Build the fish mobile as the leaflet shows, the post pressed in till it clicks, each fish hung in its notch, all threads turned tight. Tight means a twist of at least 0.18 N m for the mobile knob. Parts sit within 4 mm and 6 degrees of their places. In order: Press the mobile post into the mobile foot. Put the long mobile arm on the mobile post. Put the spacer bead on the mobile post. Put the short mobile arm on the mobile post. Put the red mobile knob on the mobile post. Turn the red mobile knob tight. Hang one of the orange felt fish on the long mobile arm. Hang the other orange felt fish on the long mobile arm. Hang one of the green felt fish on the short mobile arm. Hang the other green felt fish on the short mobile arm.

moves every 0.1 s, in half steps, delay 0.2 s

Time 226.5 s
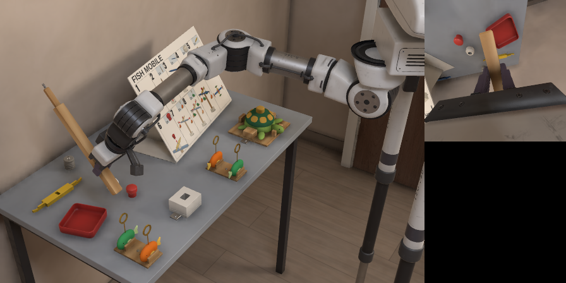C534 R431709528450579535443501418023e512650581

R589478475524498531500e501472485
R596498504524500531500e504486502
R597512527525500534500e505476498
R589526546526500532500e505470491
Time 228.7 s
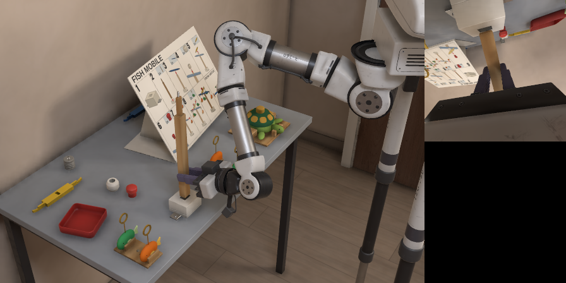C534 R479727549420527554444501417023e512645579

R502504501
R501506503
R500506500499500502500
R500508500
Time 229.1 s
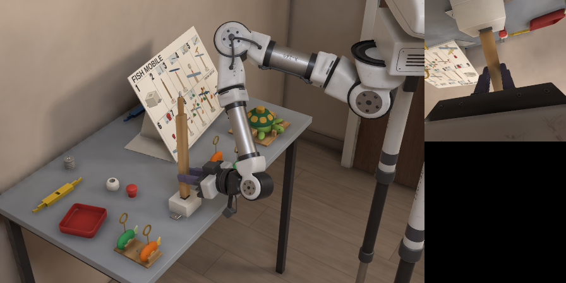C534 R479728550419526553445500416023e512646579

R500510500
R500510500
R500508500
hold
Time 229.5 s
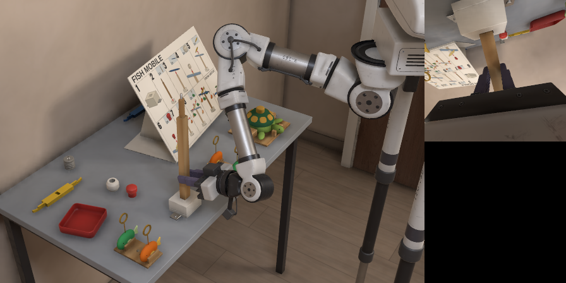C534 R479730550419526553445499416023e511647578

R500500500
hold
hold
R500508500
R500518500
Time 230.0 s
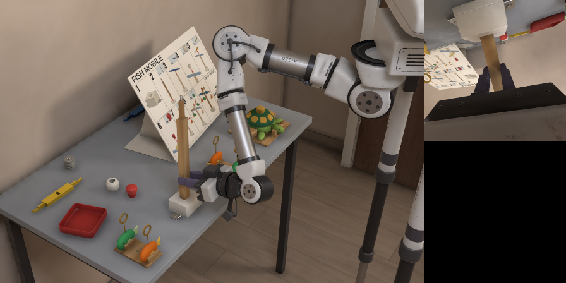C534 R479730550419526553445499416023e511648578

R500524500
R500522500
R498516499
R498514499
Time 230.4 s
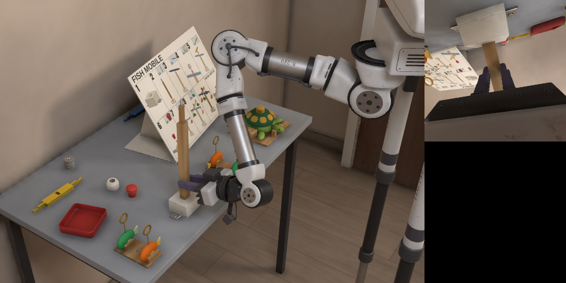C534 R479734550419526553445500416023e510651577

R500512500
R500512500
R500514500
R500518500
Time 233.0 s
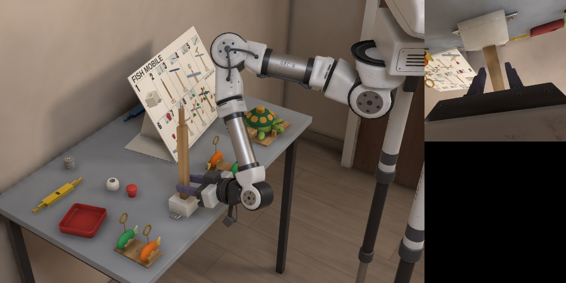C534 R480732548419526553445499416042e511649577

R529474477469510486500
R529484475466512484500
R528490474464510483500
R529492477463510484500
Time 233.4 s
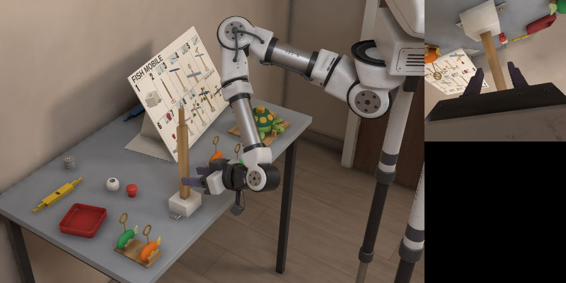C534 R486725544426544551440489421066e515643585

R529490477463510484500
R528488479463510484500
R523482487464510483500e540502565
R519476499464510483500
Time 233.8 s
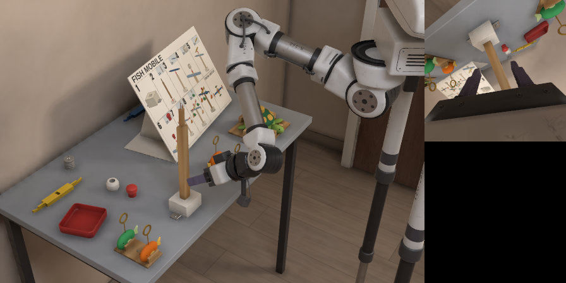C534 R492723540435564542432477430066e520642595

R513476509464510483500
R511478517463510484500
R512480520463510484500
R511478522464510483500
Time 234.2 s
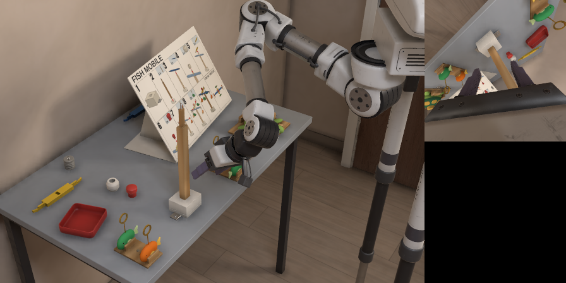C534 R495719541447580528424470442066e532642611

R512480520466510484500
R513482518469510486500
R518482521474508488500
R519478524481506492500
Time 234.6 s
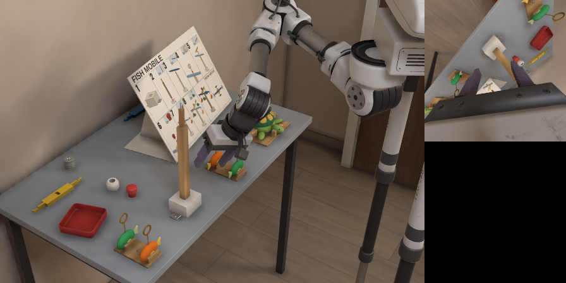C534 R497714545458590511417466455066e548645624

R519480524489502494500
R517484518496500498500
R512490511
hold
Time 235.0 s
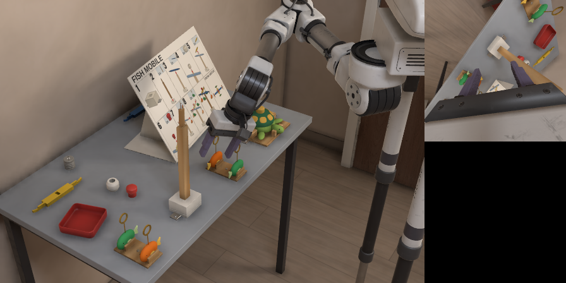C534 R501710549462592504415466460066e559646631

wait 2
B500499498
B501495494
B502489488
B503481481
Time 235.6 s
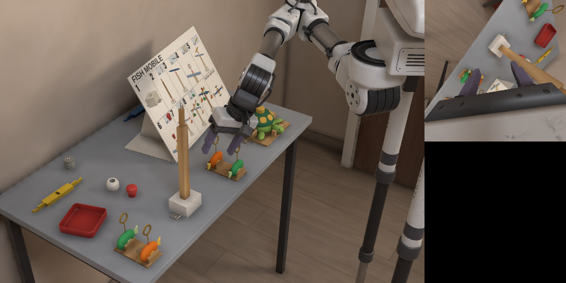C534 R502710550461592504415466460066e560646632

B504475474
B505470468
B506466464
B507462460
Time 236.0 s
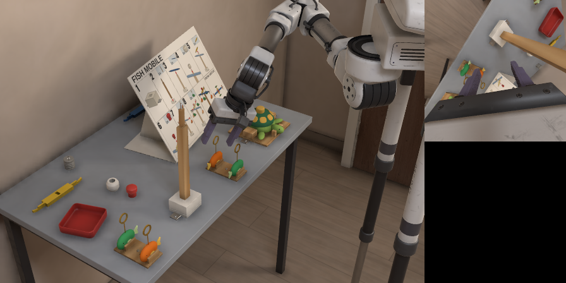C534 R501710567462592506413466465066e565646647

B507458456
B507456453
B507455452
B507455452
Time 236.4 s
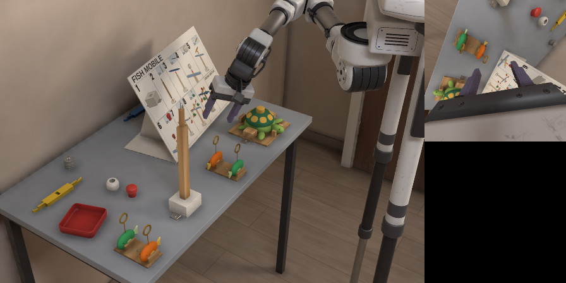C534 R502710601463592511409466476066e576646674

R500500500 B507455453
B507457455
B507460458
B506464462
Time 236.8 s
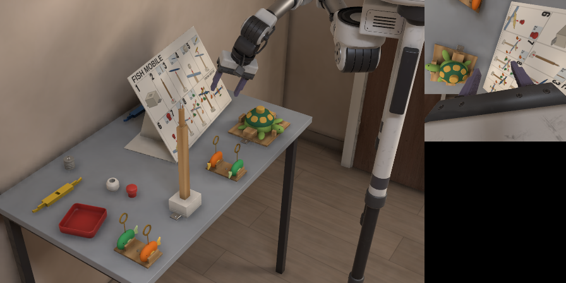C534 R509710639464592515407466488066e591646702

B505468466
B505473471
B504479477
B503485484
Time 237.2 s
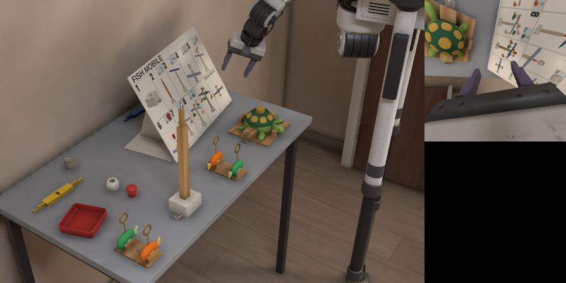C534 R518710668466592519406466498066e605646721

B501492491
hold
hold
hold
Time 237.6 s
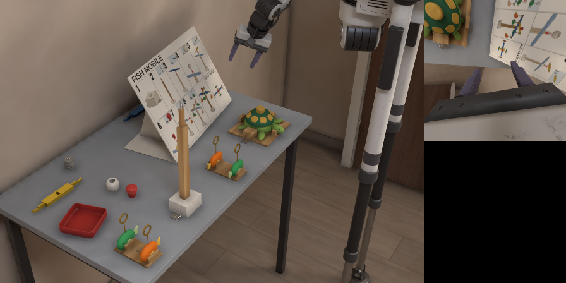C534 R522710679467592520406466502066e610646726

hold
hold
R498498524497500501500
R496498550493502501500
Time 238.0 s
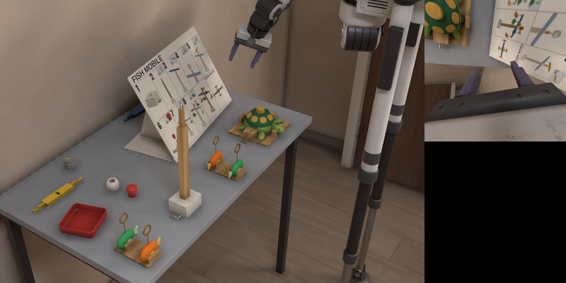C534 R522710679467592520406466502066e610646726

R489500574481506501500
R482504584470508500500
R474512590463510501500
R466518588462510502500
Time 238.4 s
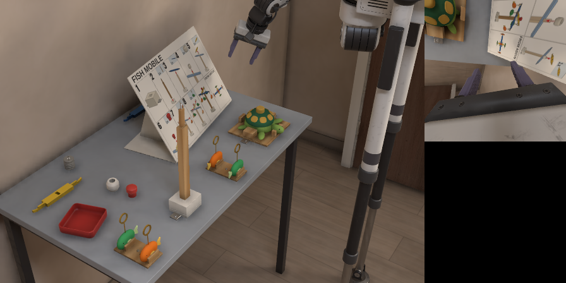C534 R521710689467594513406466507066e621651726

R458528582462510502500
R448534574462510502500
R440540565461510501500
R434544555461512501500
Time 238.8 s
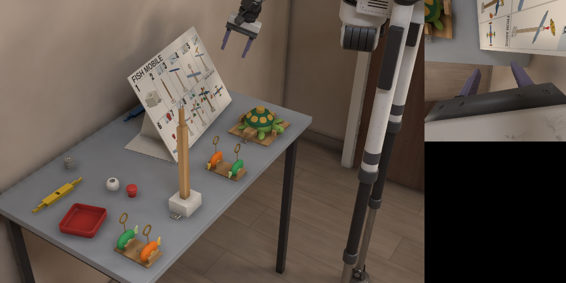C534 R513714706467594491407470522066e622664727

R428550545462512502500
R424552536462510502500
R420554525462510502500
R416554516462512502500
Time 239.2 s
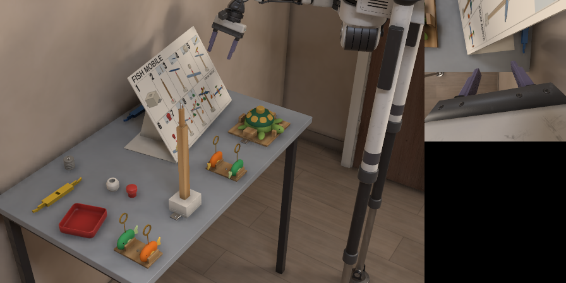C534 R500724717465588468410477536066e609677727

R414554508462512502500
R413554501462510502500
R417552494465510502500
R423546488470510502500
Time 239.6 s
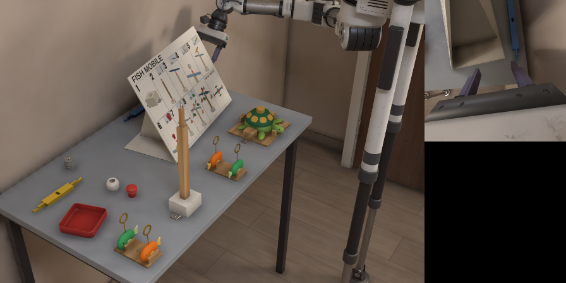C534 R483735720462576448413489547066e590688723

R434540483477508501500
R445534479481506501500
R460526481
R474520486496502500500
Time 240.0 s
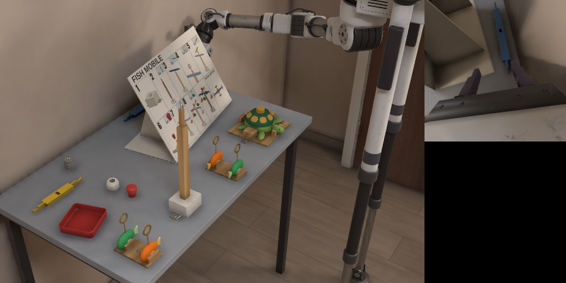C534 R469744717459564436415499553066e574694716

R486510492
hold
R498500499
hold
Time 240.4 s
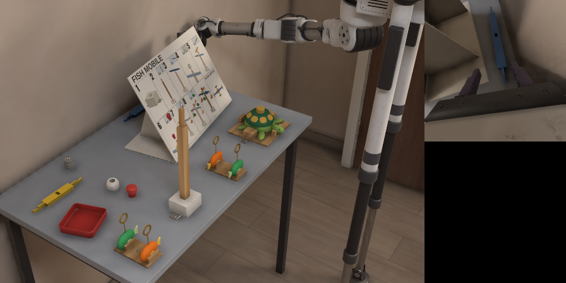C534 R464748714458562434416501554066e570696714

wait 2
R489508492500500500486
R480518482
R475524475498500499500
R478524477
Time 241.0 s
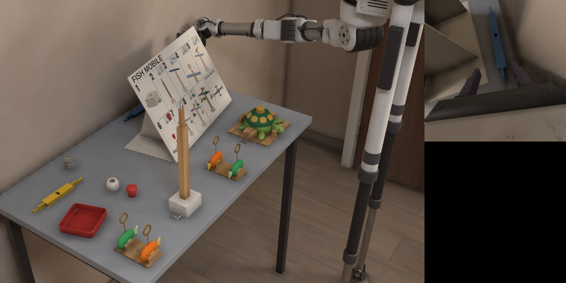C534 R463749713458562434416501554066e568696713

R485520478
R487516482
R490512485
R492510489
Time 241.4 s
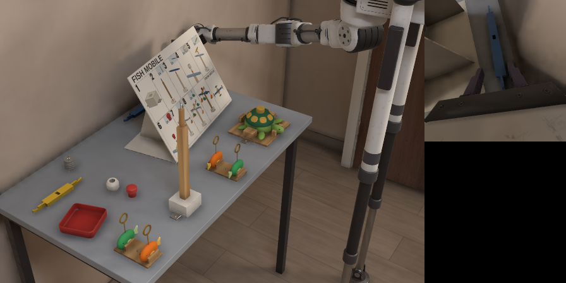C534 R459753708458562433416502554052e564698710

R497506494
hold
hold
hold
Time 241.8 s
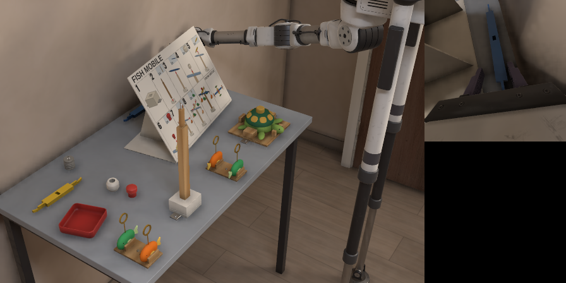C534 R458755707458562433416501554052e564698709

R500500500500500500460
R500500500500500500460
R500500500500500500460
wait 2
R500500500500500500460
hold
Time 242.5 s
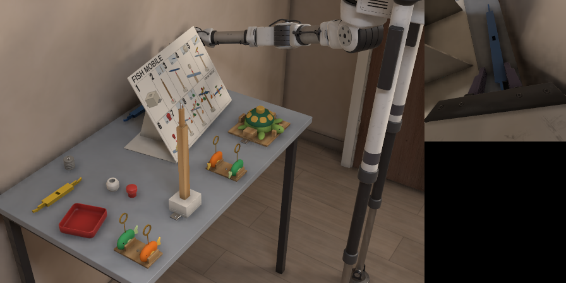C534 R458755706458562433416501554025e564698709

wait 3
R507478504
R513450509
R527420517
R538406523
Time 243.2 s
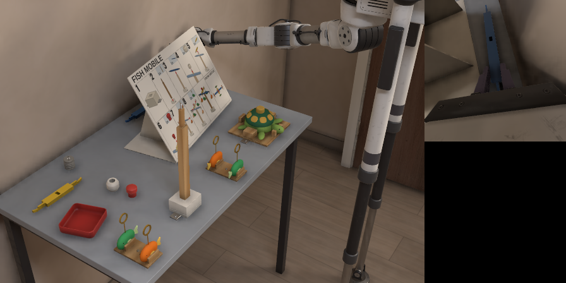C534 R458752707458562434416501554023e566697712

R546398529
R546396532
R545394531
R543394530
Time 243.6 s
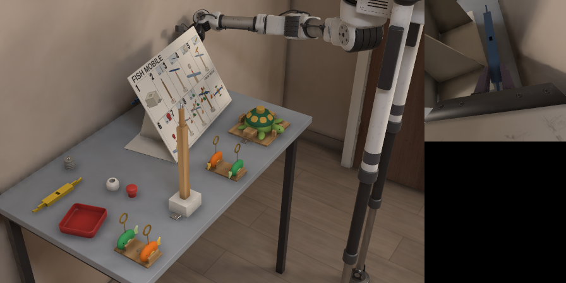C534 R466734712458562434416501555023e577690719

R536392531
R531390531
R521388525
R512386516
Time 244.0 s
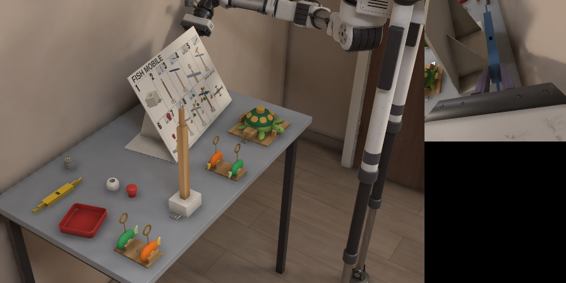C534 R474712718458562434416501555023e583680724

R499388490
R488398464
R481420430
R477444408
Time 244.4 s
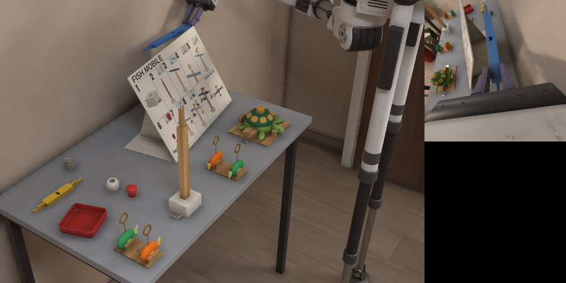C534 R475689720458562434416501555023e583669725

R480462391e504486502
R482472386e502488501
R488478384e502488501
R490478383
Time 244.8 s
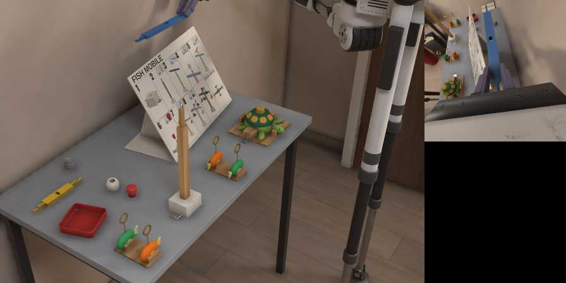C534 R471679701458562434416501555023e583666725

R494480385
R498476385
R501474385
R504472384
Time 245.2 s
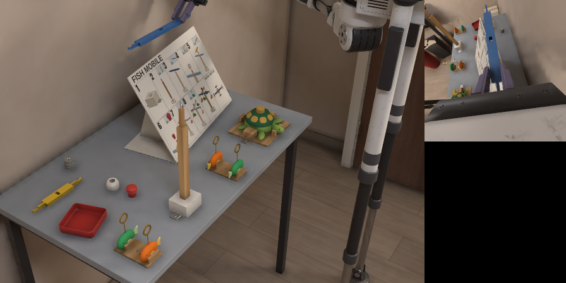C534 R470674678457562434416501555023e582663725

R506472385
R509472387
R510472385
R513472384
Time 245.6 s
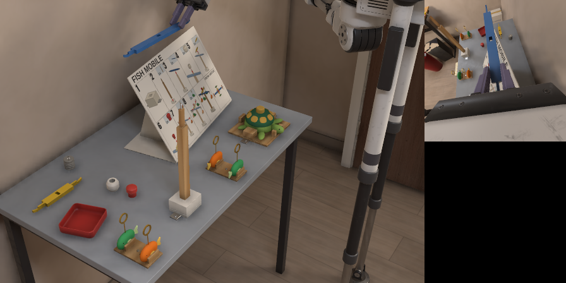C534 R471669655457562434416501555023e578656723

R514472387
R515472385
R516474386
R517476384
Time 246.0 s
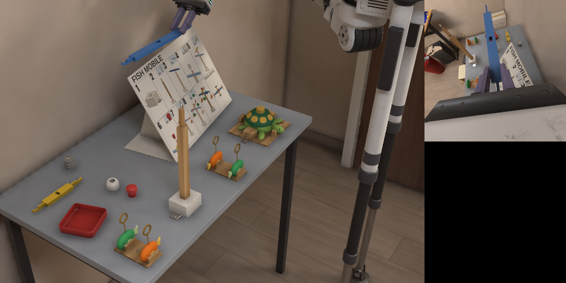C534 R474663632457562434416501555023e571647719

R519478385
R522480384500498500500
R524486385e457454458
R527492387e442482455
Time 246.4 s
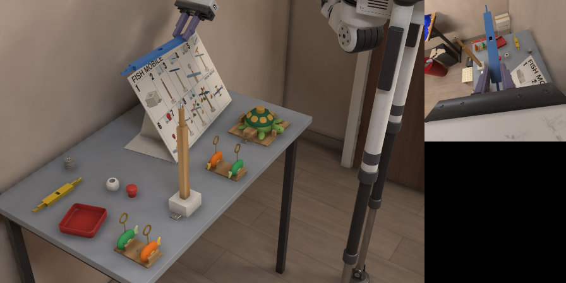C534 R477658608457562434416501555023e564635711

R529500388e438498455
R532510390e434510453
R533520397e441504450
R533532409e443516453
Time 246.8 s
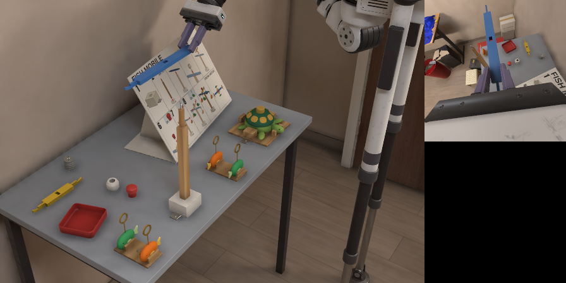C534 R483657586458562434416501554023e551632702

R528540431e457516463
R525542450
R516538470
R510530485
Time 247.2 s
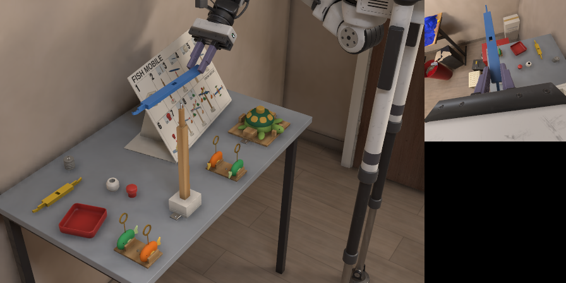C534 R489664569458562434416501554023e542634694

R503518495
hold
hold
hold
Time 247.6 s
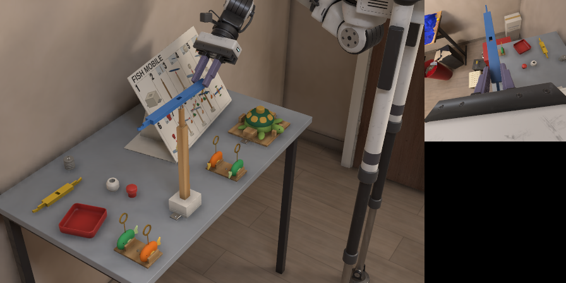C534 R491669566458562434416501554023e541635692

R503500504497500501500
R505502507
R505504507
R504506505
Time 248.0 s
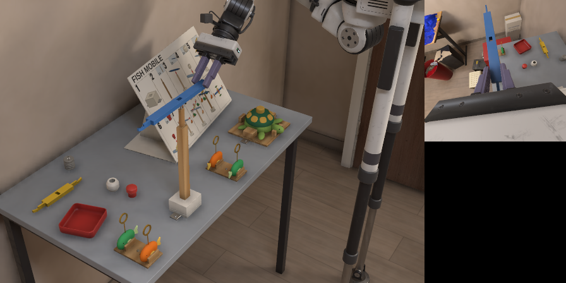C534 R492669566458561433416501554023e542636693

R504508502
R502512501
R500514500
R500516500
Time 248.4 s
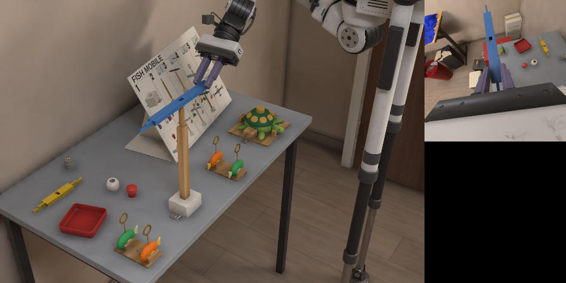C534 R492671567458561433416501554023e542636694

R500518500
R500518500
hold
R500504500
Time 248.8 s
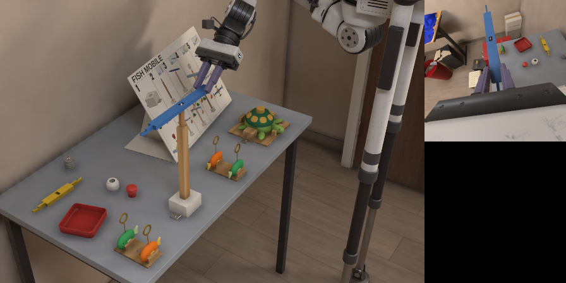C534 R492674567458561433416501554023e541638694

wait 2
R500516500
R500532500
R500540500
R500536500
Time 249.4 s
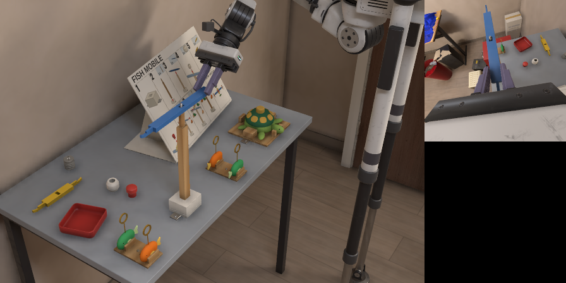C534 R492677567458561433416501554023e541640694

R500532500
R501526498500502500500
R500520500
R500514500
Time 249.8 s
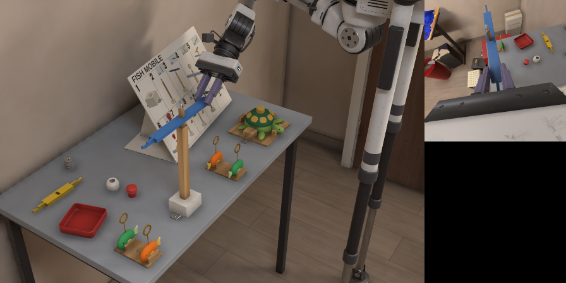C534 R492684567458561433416501554023e540644695

hold
hold
hold
R500500500500500500519
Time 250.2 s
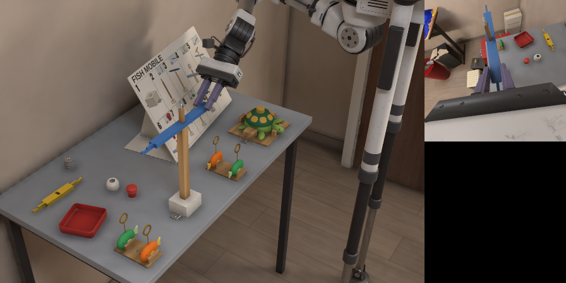C534 R492686567457561433416501555023e539645694

hold
hold
hold
hold
hold
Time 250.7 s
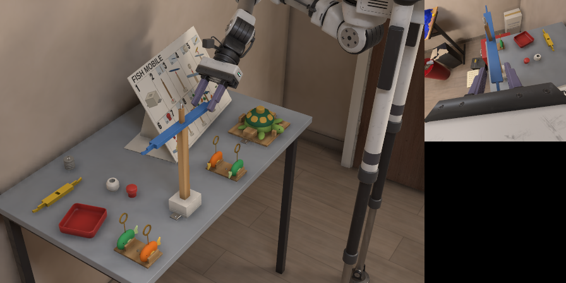C534 R492686567457561433416501555042e539645694

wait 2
R511486517
R520470534500500500512e535472528
R518446546
R502438542501500498500
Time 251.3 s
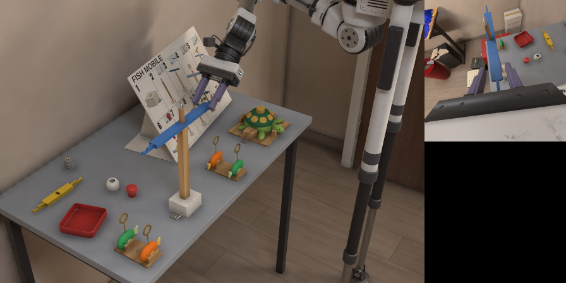C534 R494684570457561433416501555042e542643697

R460454519502502496500
R420482493505506496500
R396514478507508495500
R396538478508510493500
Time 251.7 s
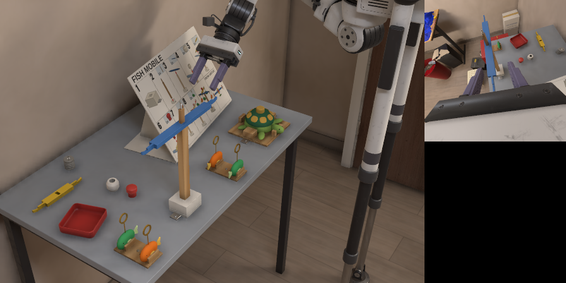C534 R488675574457563435417502556054e545638698

R405558487508510493500
R412572495507510495500
R418582501507510495500
R425590505507510495500
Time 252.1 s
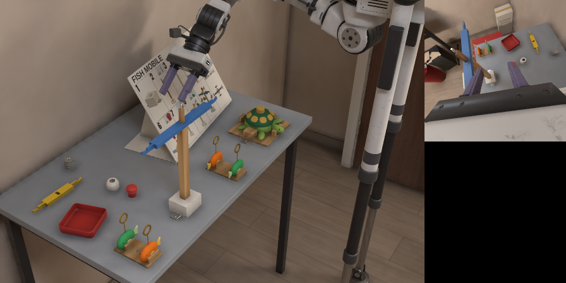C534 R468685571456568441421502562054e535642687

R433596509507510495500
R439598512507512495500
R442600514507512495500
R442602514507510495500
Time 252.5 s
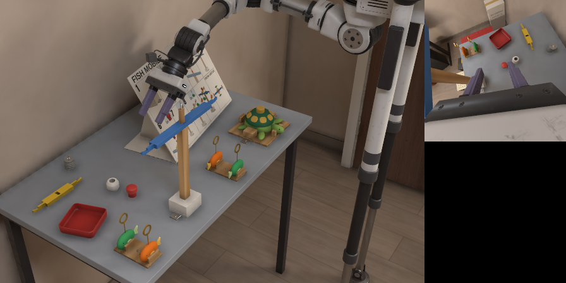C534 R454704572456573448426502567054e528650680

R444604515508510493500
R446600512507510492500
R450594509506510494500
R455586507506508497500
